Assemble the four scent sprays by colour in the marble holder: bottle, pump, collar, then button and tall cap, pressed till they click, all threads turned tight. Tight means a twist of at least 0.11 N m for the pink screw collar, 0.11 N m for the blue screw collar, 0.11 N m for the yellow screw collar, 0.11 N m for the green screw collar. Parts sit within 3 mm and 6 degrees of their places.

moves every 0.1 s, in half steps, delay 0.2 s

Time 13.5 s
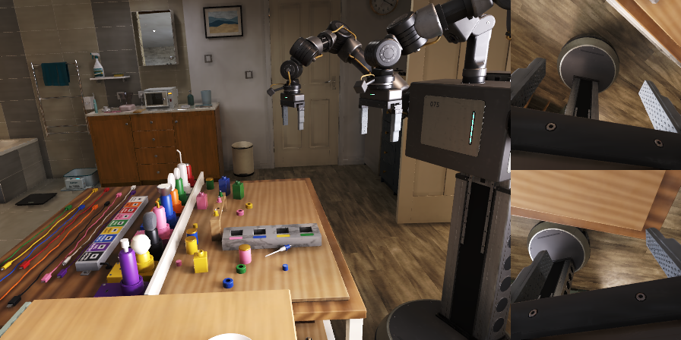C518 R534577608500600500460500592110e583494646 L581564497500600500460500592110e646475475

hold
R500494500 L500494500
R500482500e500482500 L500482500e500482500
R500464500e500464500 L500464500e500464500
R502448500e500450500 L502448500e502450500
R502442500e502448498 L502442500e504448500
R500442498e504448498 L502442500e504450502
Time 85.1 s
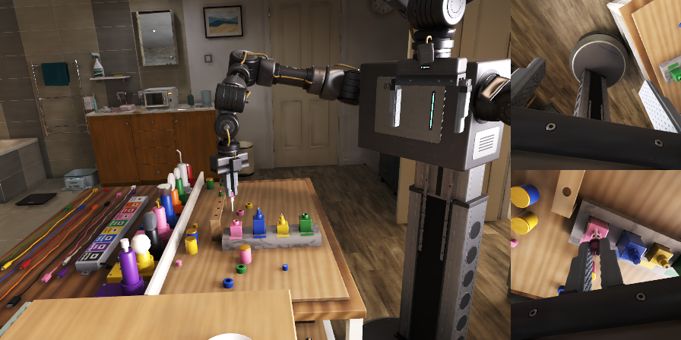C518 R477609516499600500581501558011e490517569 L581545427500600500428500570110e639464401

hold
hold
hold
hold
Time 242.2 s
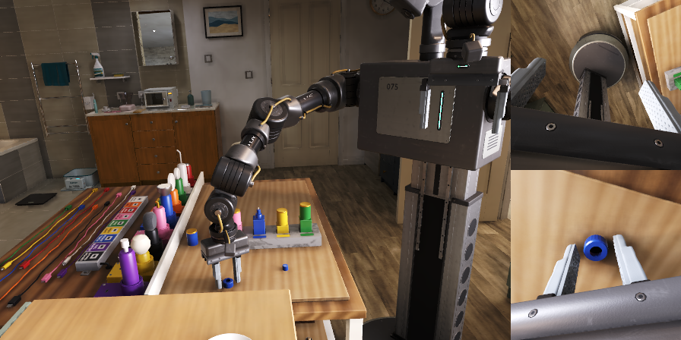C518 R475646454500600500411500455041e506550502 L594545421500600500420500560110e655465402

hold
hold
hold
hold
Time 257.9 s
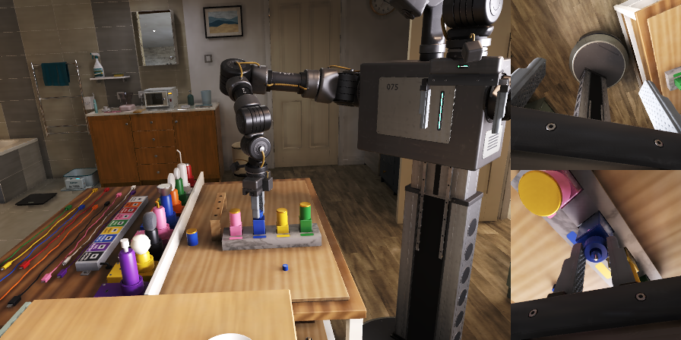C518 R497624510499600500550500587026e483524560 L594545422500600500420500560110e655465403

R500500500500628500500
R500500500500626500500e498508504
R500500500500624500500
R500500500500626500500
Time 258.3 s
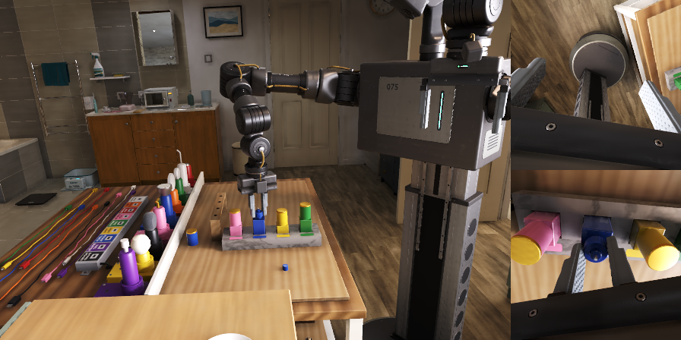C518 R497624510500600500598500521026e483526561 L594545422500600500420500560110e655465402

R500500500500628500500e500508502
R500500500500628500500
R500500500500626500500
R500500500500626500500
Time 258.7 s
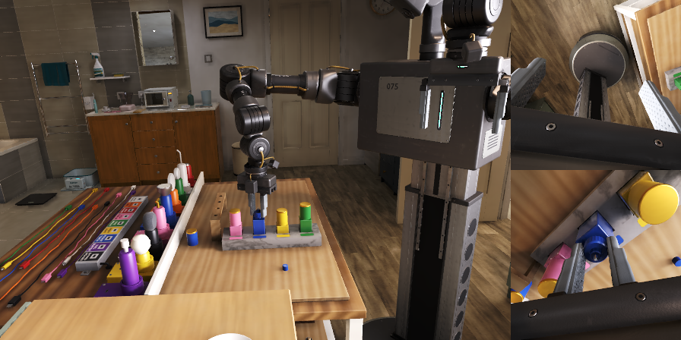C518 R497624510500600501582500443026e482527562 L594545422500600500420500560110e655465402

R500500500500628500500e500508502
R500500500500628500500
R500500500500628502500
R500500500500626502500e500510502
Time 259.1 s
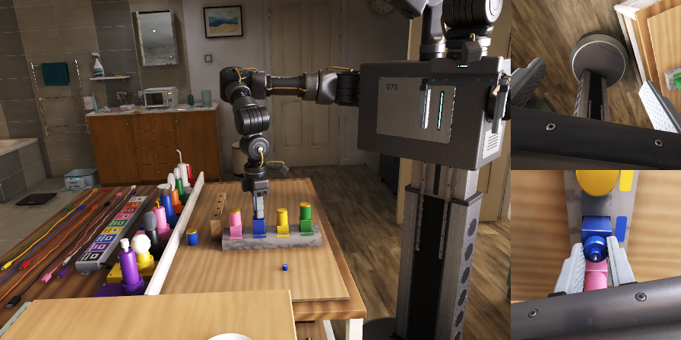C518 R497625510501600500513500401026e482529563 L594545422500600500420500560110e655465402

R500500500500626500500
R500500500500626500500
R500500500500626500500e500506502
R500500500500626500500
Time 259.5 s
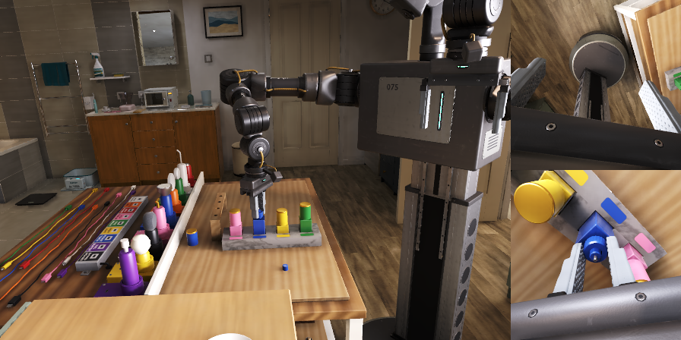C518 R497625510501600500436500423026e482531563 L594545422500600500420500560110e655465403

R500500500500628500500e500494500
R500500500500626500500e502486492
R500500500500628500500
R500500500500626500500
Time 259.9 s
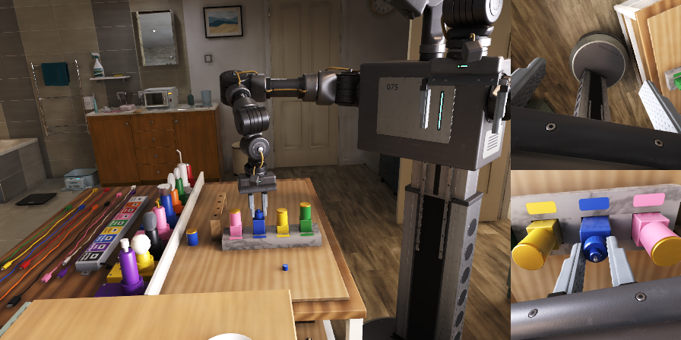C518 R497625510501600500401501484026e482532564 L594545422500600500420500560110e655465403

R500500500500626500500e500504500
R500500500500602500500
R500500500500558500500
R500500500500520500500
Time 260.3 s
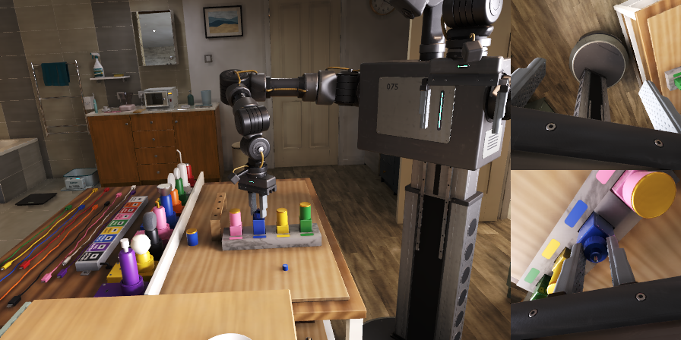C518 R497625510500600499428501569026e482532564 L594545422500600500420500560110e655465402

hold
hold
R500500500500496500510
R500500500500486500509
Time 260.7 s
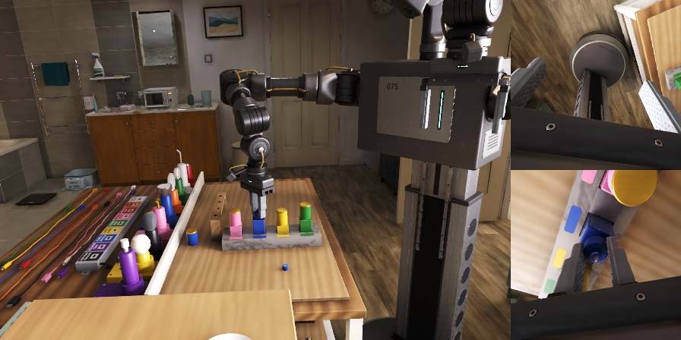C518 R497625510500600499440500580026e482532564 L594545422500600500420500560110e655465402

R500500500500450500500
R500500500500410500500
R500500500500384500500
R500498500500376500500e500486498
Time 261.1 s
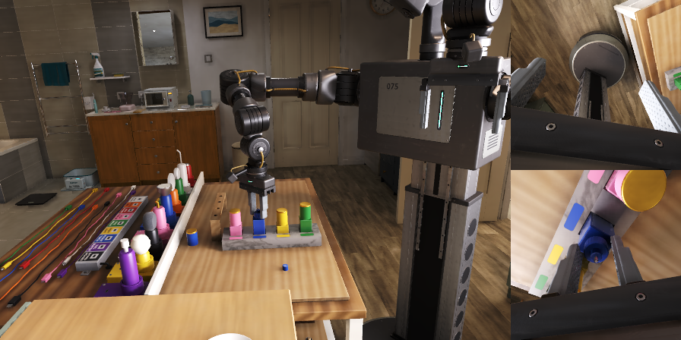C518 R497625510500600499426501567035e482532564 L594545422500600500420500560110e655465402

R500498500500374502500
R500500500500374502500
R502500500500376500500
R500500500500376500500e502490494
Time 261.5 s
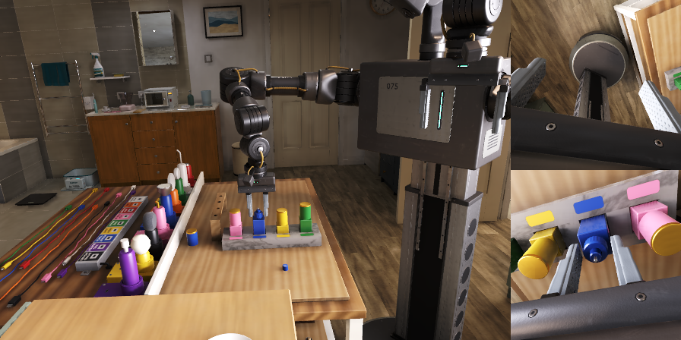C518 R497625510500600499400500493035e482530563 L594545422500600500420500560110e655465402

R500500500500376500500
R500500500500376500500
R502498500500376500500
R500498500500376500500e500486496
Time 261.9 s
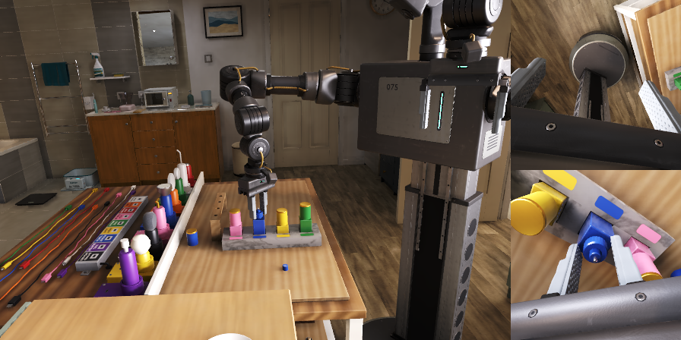C518 R497625510501600500436500423035e482528563 L594545422500600500420500560110e655465402

R500500500500376500500
R500500500500376500500
R500502500500378500500e502490492
R500500502500376500500
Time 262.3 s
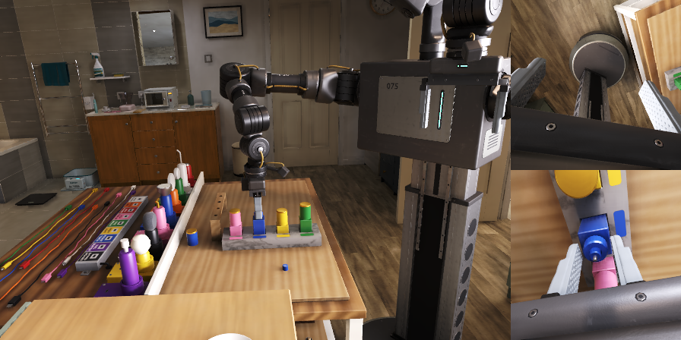C518 R497625510501600500512500401035e482526562 L594545422500600500420500560110e655465402

R500500502500376500500
R502498500500376500500
R500500500500376500500e502488492
R500500500500376500500
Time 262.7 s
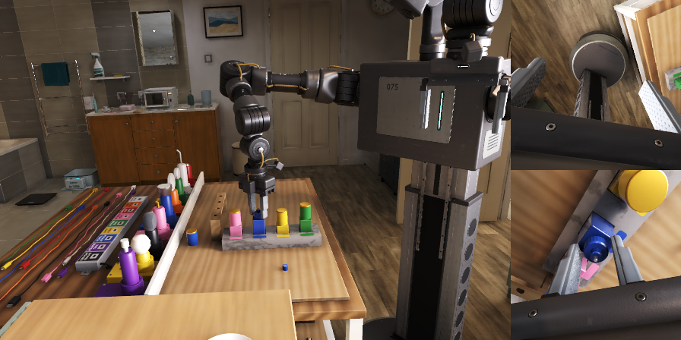C518 R497625510500600501580500440035e483525561 L594545422500600500420500560110e655465402

R500500500500374500500e498506506
R500498500500376500500
R500500500500376500500
R500500500500376500500
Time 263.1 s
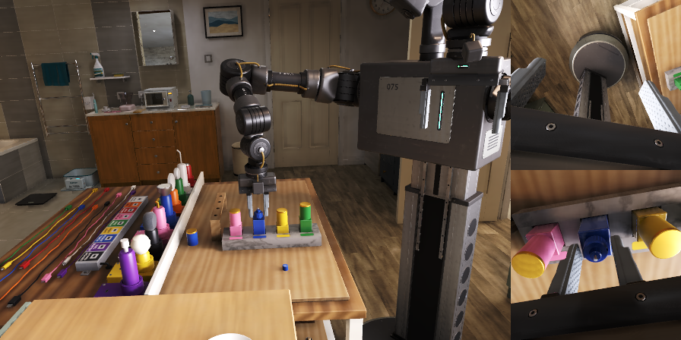C518 R497625510500600501598500517035e483524560 L594545421500600500420500560110e655465402

R500500500500376498500e502490496
R500500500500376500500
R500498500500376500500
R502500500500384500481
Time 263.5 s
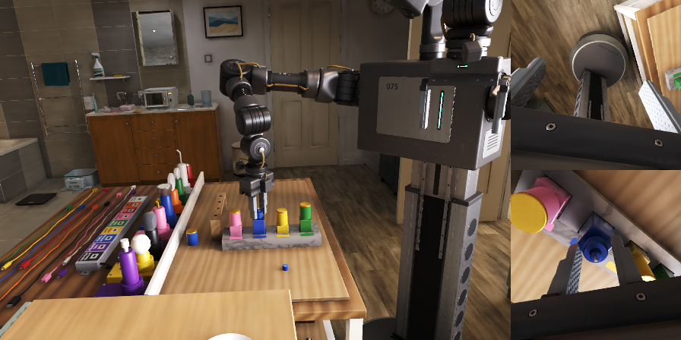C518 R497625510500600500564500577035e483524560 L594545422500600500420500560110e655465402

R500500500500418500500
R500500500500464500500
R500500500500532500500e500496500
R500500500500586500500
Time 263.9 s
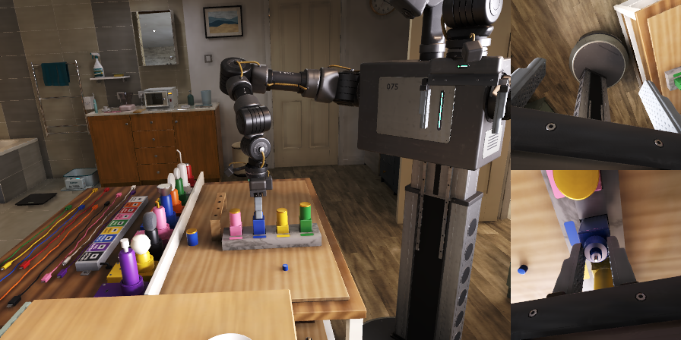C518 R497625510499600500493500600026e483523560 L594545422500600500420500560110e655465402

R500500500500618500500
R500500502500624500500
R500500502500624500500e498508506
R500500502500626500500
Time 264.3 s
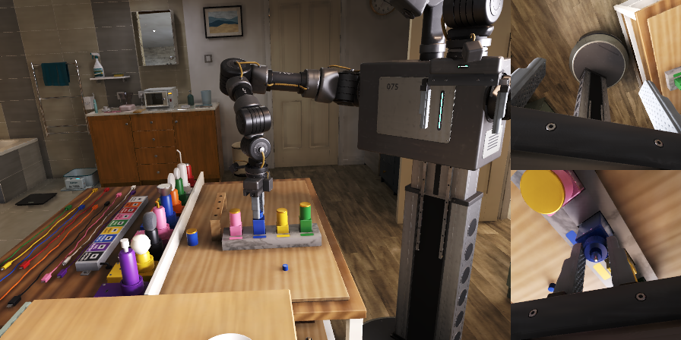C518 R497625510499600500536500593026e483523560 L594545422500600500420500560110e655465402

R500500500500626500500
R500500500500624500500e500508500
R500500500500626500500
R500500500500626500500
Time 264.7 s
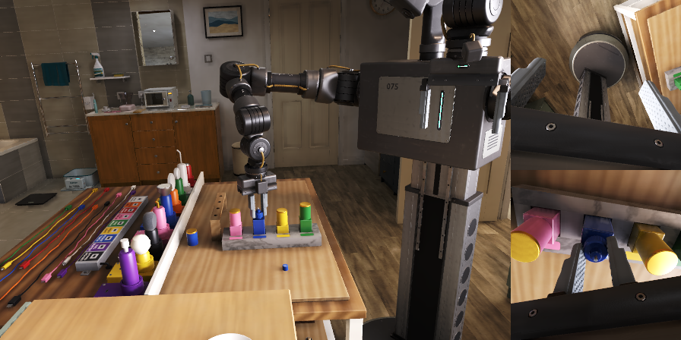C518 R497625510500600500596500528026e483525561 L594545422500600500420500560110e655465402

R500500500500626500500
R500500500500626500500e498506506
R500500500500626500500
R500500500500626500500
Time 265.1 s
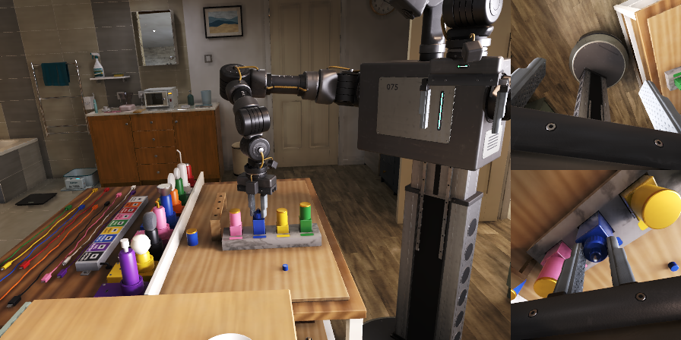C518 R497625510500600500586500449026e482527562 L594545422500600500420500560110e655465402

R500500500500626500500
R500500500500624500500e500504502
R500500500500626500500
R500500500500626500500
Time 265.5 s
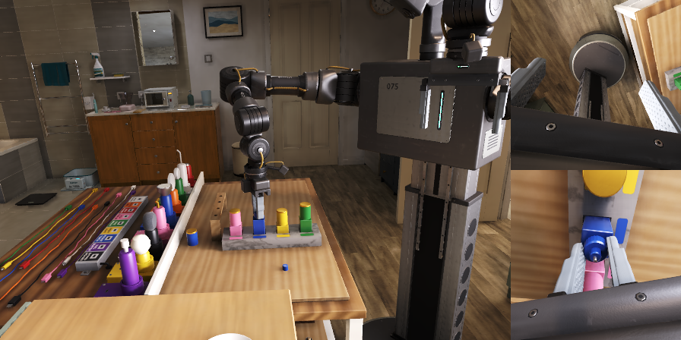C518 R497625510501600500521500402026e482529563 L594545422500600500420500560110e655465402

R500500500500626500500
R500500500500624500500
R500500500500626500500e500504502
R500500500500626502500
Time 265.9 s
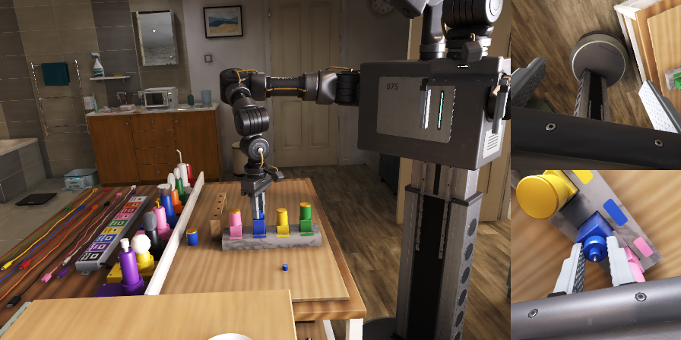C518 R497625510501600500443500418026e482531563 L594545422500600500420500560110e655465402

R500500500500624502500
R500500500500626500500
R500500500500626500500e500490498
R500500500500626500500
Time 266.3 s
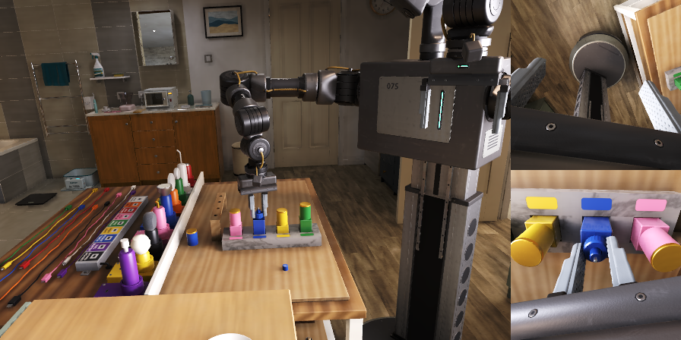C518 R497625510500600500401500485026e482532564 L594545422500600500420500560110e655465402

R500500500500626500500e502488492
R500500500500618500500
R500500500500582500500
hold
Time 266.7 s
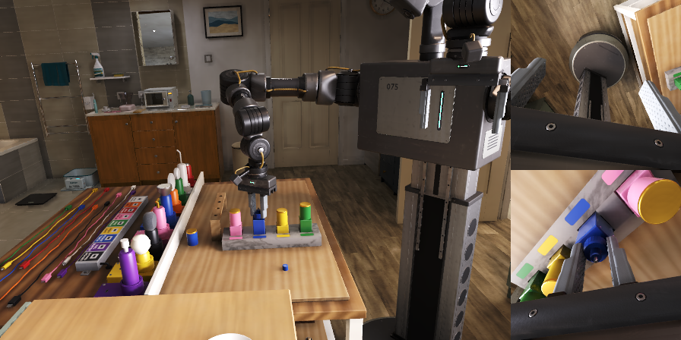C518 R497625510500600499416500554026e482532564 L594545422500600500420500560110e655465402

hold
hold
R500500500500502500513
hold
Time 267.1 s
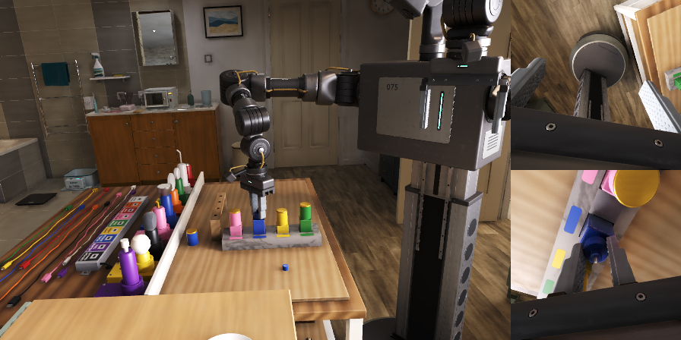C518 R497625510500600499439500579026e482532564 L594545422500600500420500560110e655465403

hold
hold
R500496500
R500474500
R502450496500500500490
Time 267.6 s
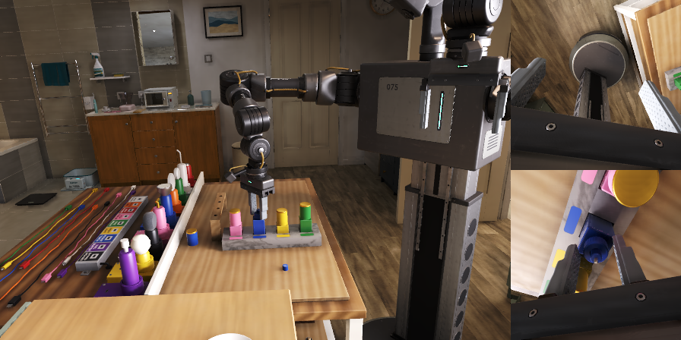C518 R497625510500600499440500580039e482532564 L594545422500600500420500560110e655465403

R511434474500494500500e507438476
R521438449500488500500e510436446
R532468419500484500500e513456410
R541504397502484500500
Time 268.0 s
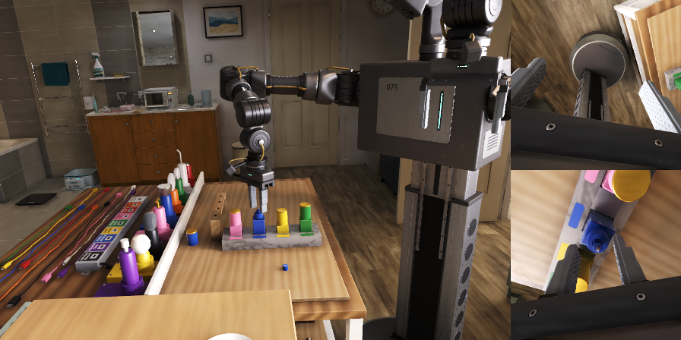C518 R497618509500600499439500579036e482527563 L594545422500600500420500560110e655465402

R545526387502484500500
R545532385500482500500
R545536391498482500500
R543542397498482500500e537530391
